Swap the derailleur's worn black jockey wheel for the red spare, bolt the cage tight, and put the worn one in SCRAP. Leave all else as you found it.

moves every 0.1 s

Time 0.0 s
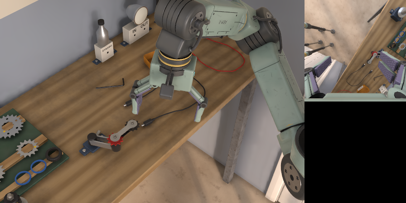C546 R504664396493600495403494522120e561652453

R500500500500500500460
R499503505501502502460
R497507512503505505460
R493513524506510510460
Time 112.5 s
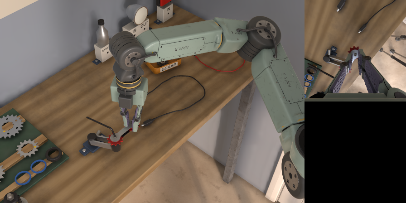C546 R482709430500600500599500488015e566665461

R503500500500443500500
R503501500500442500500
R503500501500443500500e501505502
R503500502500443500500
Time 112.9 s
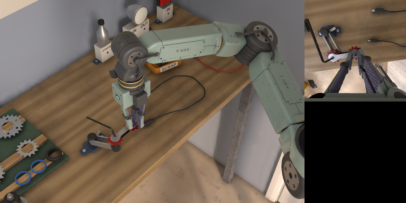C546 R484710430500600500580500560015e565670463

R502500503500443500500e503500501
R501500503500442500500e502499500
R501500503500443500500e502499500
R500500503500443500500e501499500
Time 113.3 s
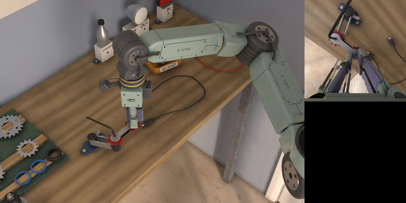C546 R484710432500600500495500600015e566670463

R499500503500443500500e499503501
R499500503500444500500e501499500
R498500503500443500500
R498499502500443500500e500497499
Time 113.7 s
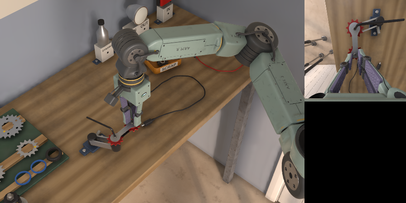C546 R484709433500600500428500570015e566671463

R497500501500442500500e499498499
R497500501500443500500e499497499
R497501500500442500500e498499499
R497500500500443500500
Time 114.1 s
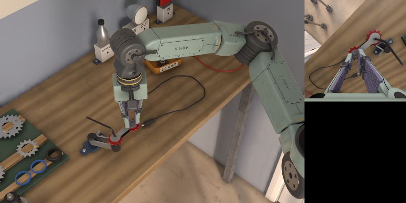C546 R482709433500600500402500480015e565670463

R497500499500443500500e497499499
R497500498500442500500
R498499498500443500500e498500499
R498500498500443500500e499497498
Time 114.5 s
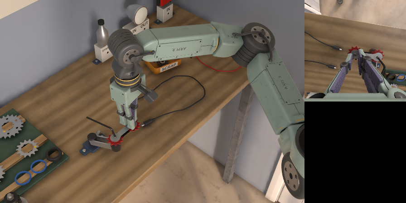C546 R481709432500600500443500418015e564671462

R499499497500442500500
R500500497500447500485
R499501498500467500500
R500500499500489500500
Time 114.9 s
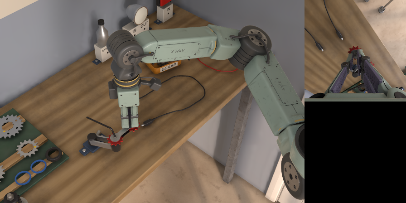C546 R481709431500600500512500401008e562673463

hold
hold
hold
hold
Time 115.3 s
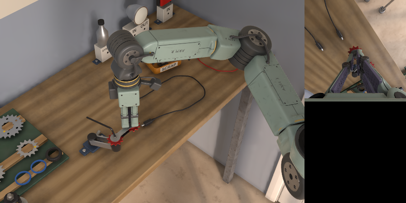C546 R481709431500600500512500401007e562674463

hold
R500500500500504500500
R500500501500524500500
R501500502500545500500
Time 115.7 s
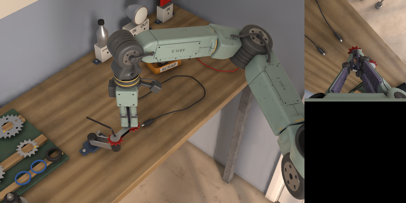C546 R481709432500600500487500401007e562673463

R501500503500556500500e508482497
R502500503500557500500
R502500502500558500500
R503500501500556500500
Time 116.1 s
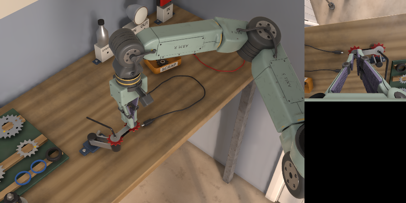C546 R482709433500600500417500445007e566665461

R503500501500557500500
R503500500500558499500e504493498
R503500499500556499500e502497499
R503500499500558500500e501502501
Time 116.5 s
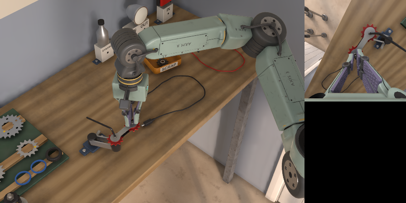C546 R483709433500600500404500528007e568661460

R503500498500557500500
R502500497500557500500e501501501
R502500497500557500500e499505502
R501500497500558500500e499504501
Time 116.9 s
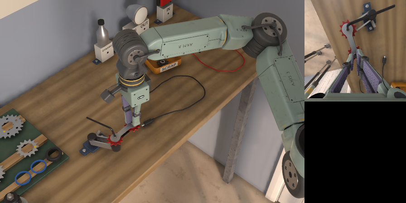C546 R484709432500600500459500591007e569662460

R500500496500557500500e500501500
R500500496500556500500e500500500
R499500497500558500500e499500500
R498500497500558500500e499500500
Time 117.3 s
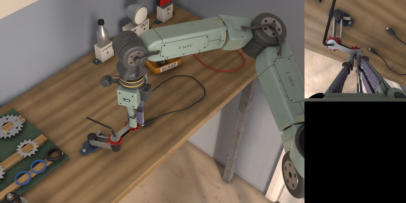C546 R484709431501600500533500594007e568662460

R498500497500557500500e498500500
R497500498500556500500e498501500
R497500498500556500500e498500499
R497500499500557500500e498499499
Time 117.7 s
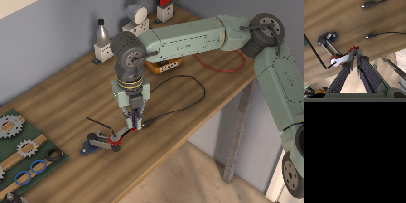C546 R483709430501600500596500527007e567662460

R497500500500558500500e498499499
R497500500500558500500e498500500
R497500501501557500500
R497500502501554500500e502486494
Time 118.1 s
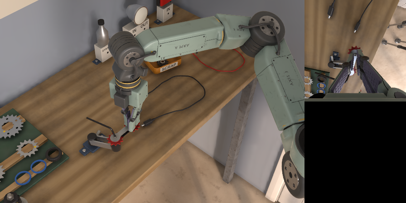C546 R482709430500600500583500445007e567660459

R499500501500533500500
R500500501500512500500
hold
hold
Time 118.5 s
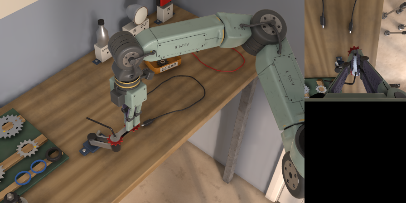C546 R481709430500600500571500429007e567657458

R501500499500476500510
R503500499500452500507
R503501499500442500500
R503501499500443500500
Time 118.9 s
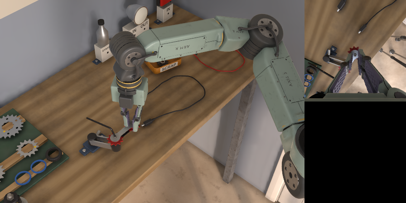C546 R483710430500600500599500489014e566663460

R503500499500444500500
R503500500500443500500e496520506
R502500502500443500500e498514504
R502500502500443500500e501503501
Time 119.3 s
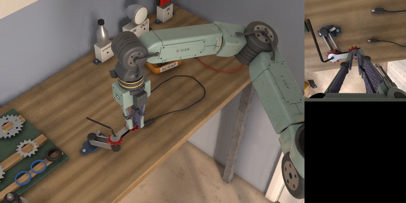C546 R484710430500600500573500568014e565670463

R502500502500443500500
R502500503500442500500e502498500
R500500503500442500500
R500499503500443500500e502497500
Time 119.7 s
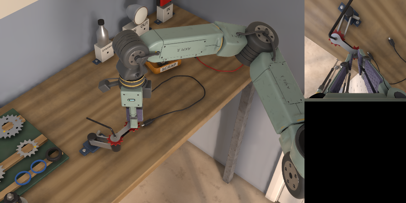C546 R484709431500600500505500600014e566670463

R499500503500444500500
R499500503500444500500e501499500
R498501503500443500500e500498499
R498500502500443500500e498499499
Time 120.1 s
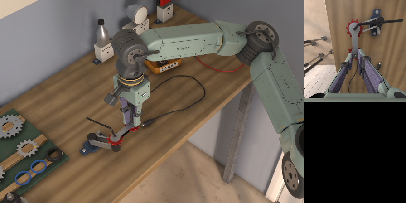C546 R484709433500600500421500562014e566670463

R498500501500442500500e499498499
R497500501500442500500
R497499501500442500500e497500499
R497500500500442500500e498499499
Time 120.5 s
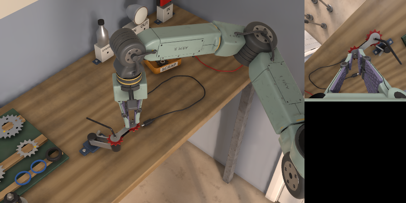C546 R482709433500600500402500479014e565670463

R497500499500444500500e496503500
R497500498500444500500e497499499
R497500498500442500500
R499500497500443500500e498500499
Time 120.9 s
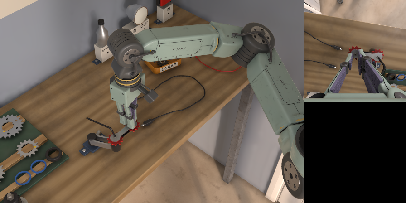C546 R481709432500600500443500418014e563671462

R499500497500442500500e500497499
R500499497500446500486
R500500498500466500500
hold
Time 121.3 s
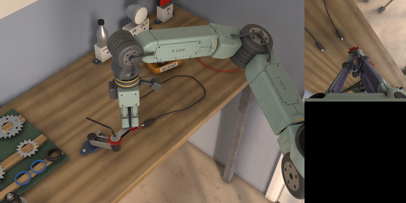C546 R481709431500600500512500401008e562672462

hold
R500500500500500500500
hold
R500500500500504500500
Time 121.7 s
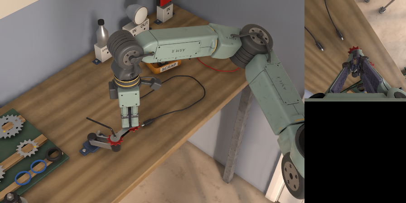C546 R481709431500600500512500401007e562672462

R500500501500524500500
R500500502500545500500
R501500503500555500500e508482496
R501500503500557500500
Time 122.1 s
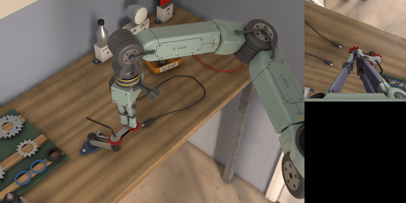C546 R481709432500600500458500409006e564667462

R502500502500558500500
R502500502500557500500
R503500501500556500500e504493498
R503500501500557500500e503496499
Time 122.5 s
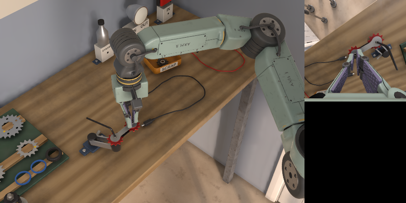C546 R482709433500600500404500474006e568662460

R503500500500558500500e501502501
R503500499500557500500
R503500498500556500500e501501501
R502500498500558499500e501499500
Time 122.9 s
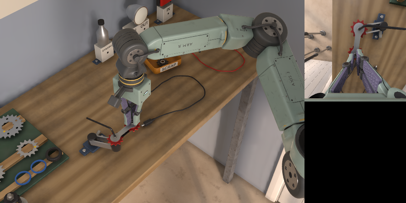C546 R484709433500600500425500566006e569661460

R502500497500556499500e499502501
R501500497500556500500e501499500
R501500497500557500500e500502501
R500500497500557500500e499502500
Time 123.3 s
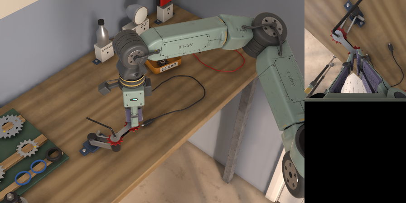C546 R484709432500600500500500600006e569661460

R500500497500557500500e498502500
R499501497500558500500e498499499
R498501497500557500500e497501500
R498501497500557500500e498499499
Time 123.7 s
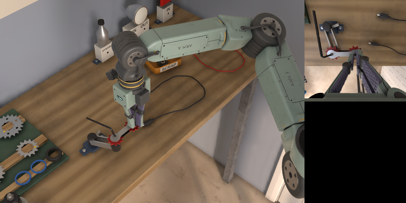C546 R484709430500600500576500565006e568662460

R497501498500557500500e497501500
R497501499500557500500e497500499
R497501499500557500500e497502500
R497501500500558500500
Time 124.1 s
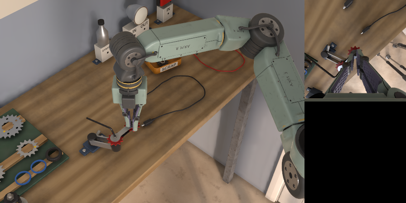C546 R482709430500600500599500484006e567662460

R497501501500557500500e498499499
R497501501500554500500e499501500
R498501501500534500500
hold
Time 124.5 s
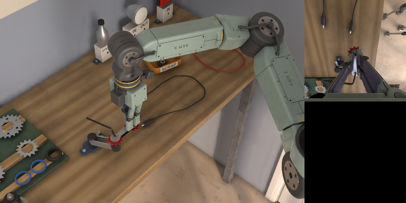C546 R482709430500600500571500430006e566660459

R500501500500502500500
hold
hold
R501501499500475500510
